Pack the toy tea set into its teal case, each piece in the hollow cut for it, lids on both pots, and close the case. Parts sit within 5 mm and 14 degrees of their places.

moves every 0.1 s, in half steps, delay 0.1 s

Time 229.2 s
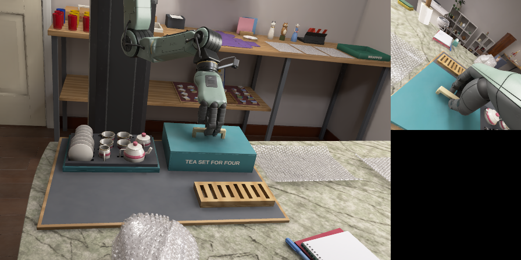C525 R532617495500600500518500402012t519538649i531568650m508569650r487549580e464582583

Rt502519494i498494497m500492496
R500498500t502519494i499492497m499491496r500500496
R500494500t502517495r500500497
R500488500r500500497
R500480500r500500497
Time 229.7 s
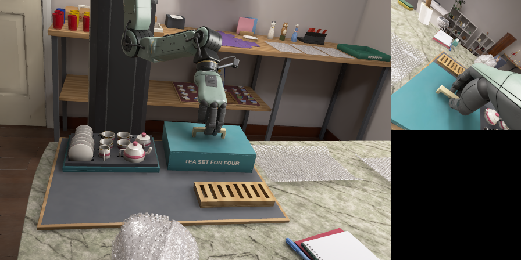C525 R532617495500600500518500402009t520541648i531569649m508569649r487549575e464582583

R500474500r500501497
R498468499
R492462498r500501497
R484458496
R472458493r500501497
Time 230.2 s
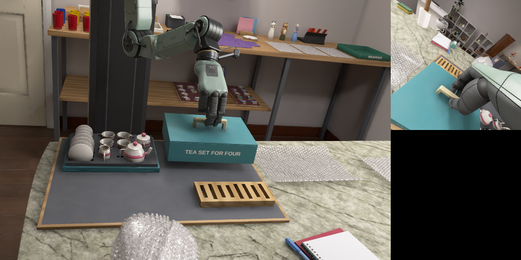C525 R531608495500600500518500402009t520541648i531569649m507569649r487550570e465582582

R459458491
R447458488502498501500
R437460485
R428464482
R423468482
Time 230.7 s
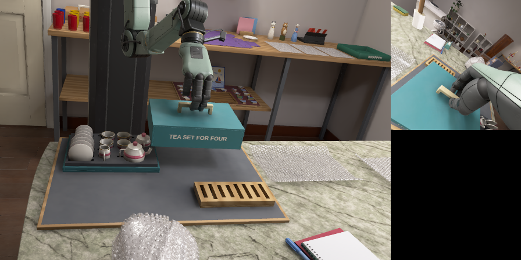C525 R517597491500600501519501402009t520541648i531569649m507568649r487551568e463582581

R423476482
R425482482
R424490484499498502500
R422496483
R423498482
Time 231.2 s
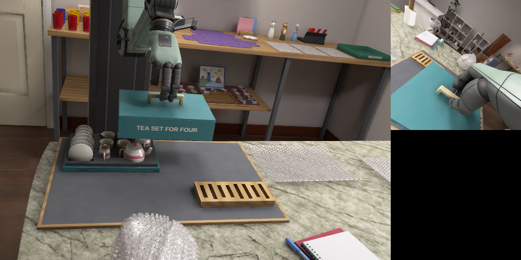C525 R493592486500600500520500402009t520541648i531569649m507568649r487551568e458582582

R423498482
R425500482
R428502484
R434504486
R443510486500498500500
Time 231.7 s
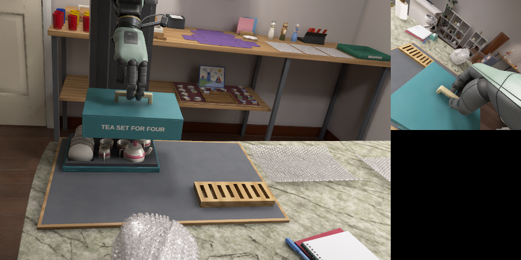C525 R472592481500600500520500402009t520541648i531569649m507568649r487551568e456582581

R456514489
R467516493
R481516496
R492512498
R496506500t501517495r500501499
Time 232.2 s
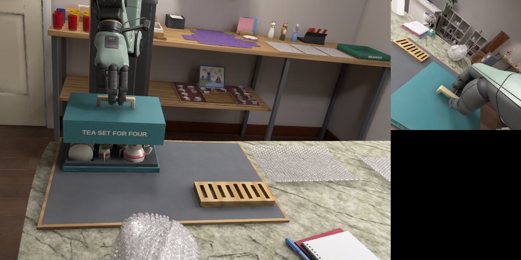C525 R464596480501600501521500402009t520541648i531569649m507568649r487551568e454582581

hold
hold
hold
R500502500
R500506500
R500514500499500502500
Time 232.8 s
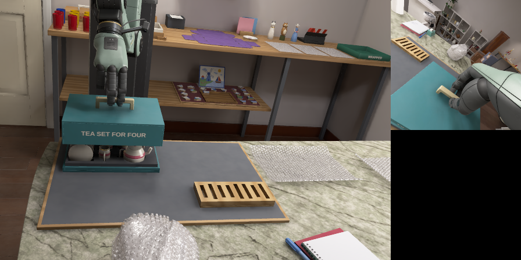C525 R464597479500600500521500402009t520541648i531569649m507569649r487552567e454583582

R500520500
R501524503
R501528503498498499500
R500528500
R500528500
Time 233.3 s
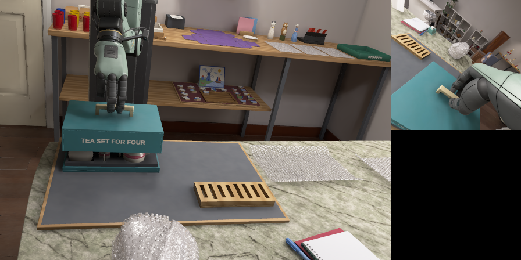C525 R464603480500600500521500402009t520541648i531569649m507569649r487552567e454583586

R500526500
R500520500
R500514500
R500510500
hold
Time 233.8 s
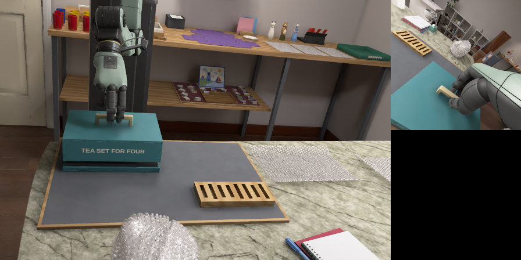C525 R464609480500600499521500402009t519541648i531569649m507569649r487552567e455583589

hold
hold
R499500502
R499502502
R500506500
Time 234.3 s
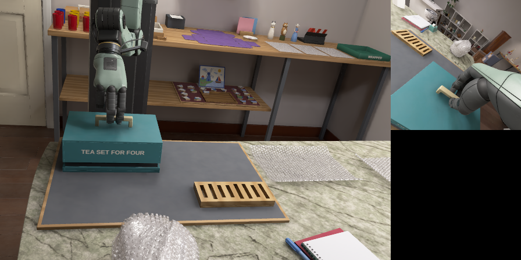C525 R464610480500600499521499402009t519541648i531569649m507569649r487552567e455583589

R500508500502500501500
R500510500
R500510500
R502510501
R500508500
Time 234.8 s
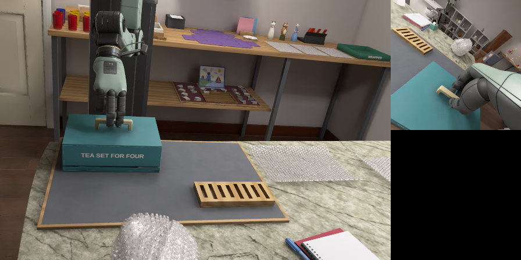C525 R464613480499600500522500402009t519541648i531569649m507569649r487552567e455583589

R500504500
R500502500
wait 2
R499502502t500508498i499496499m500496499
Rt500499500i500499500m500499500
R500502500i500501500m500501500
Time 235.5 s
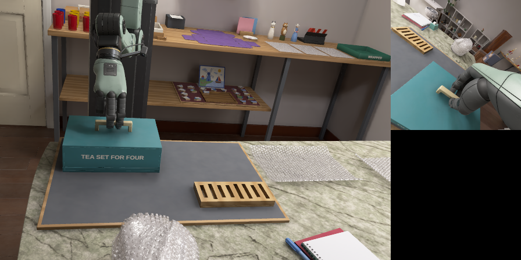C525 R464613480499600500521500402010t519540649i531569650m508569650r487552567e455583590

hold
Rt500500499i500502500m500501500
Rm500502500
Rt500496500i500505500m500505500r500500501
Rt500491500i500509500m500510500r500498506
Rt500489500i500512500m500512500
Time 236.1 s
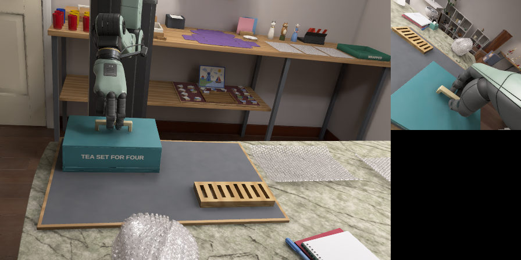C525 R464614480499600500521500402016t519537648i531572650m508572649r487552567e455583590

Rt500492500i500510500m500510500r500499506
Rr500499506
Rr500499506
Rr500499504
Ri500501500
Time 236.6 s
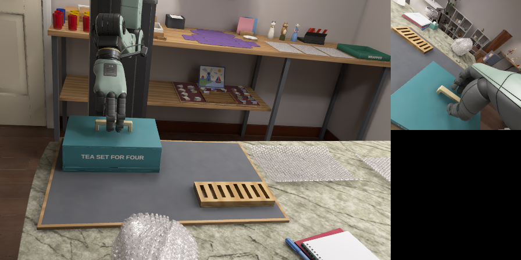C525 R464614480499600500521500402039t519527648i531585650m508585649r487549578e455583590

R500496500
R500488500r500500501
R501476503
R499464506m501501500
R498452515
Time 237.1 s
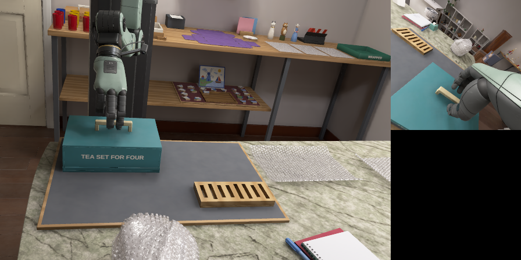C525 R464610480499600500521500402040t519526648i531586650m508585649r487549580e455583589

R497442526
R496438535
R495438536
R498444529
R500452516
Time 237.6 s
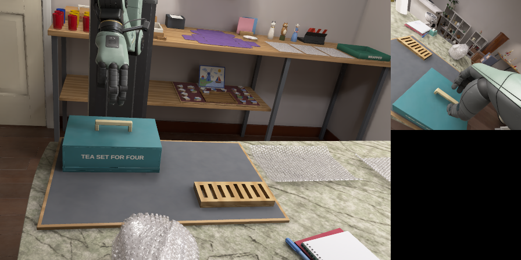C525 R463595487499600499521499402041t519526648i531586650m509586649r487549580e455583589

R499466506
R499484502
hold
hold
hold
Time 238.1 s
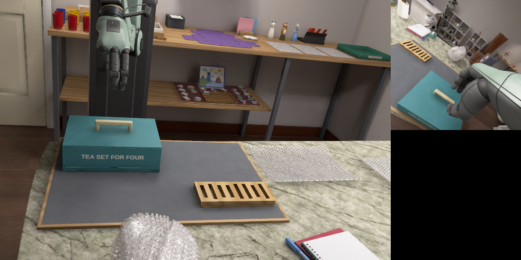C525 R463588490499600500521500402041t519526648i531586650m509586649r487549580e454583586

hold
hold
hold
hold
hold
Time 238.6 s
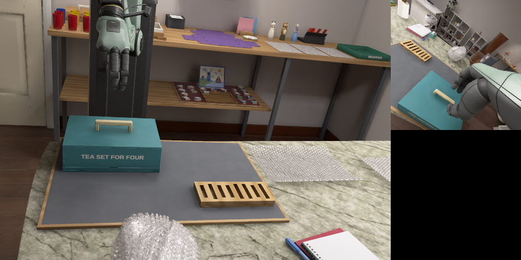C525 R463588490499600500521500402041t519526648i531586650m509586649r487549580e454583586

hold
hold
hold
hold
hold
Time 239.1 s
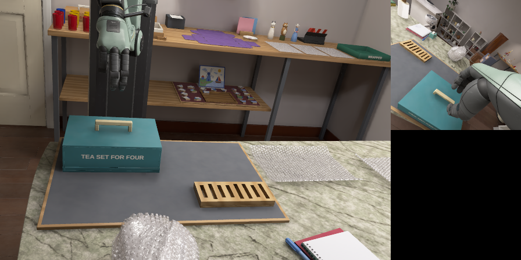C525 R463588490499600500521500402041t519526648i531586650m509586649r487549580e454583586

done
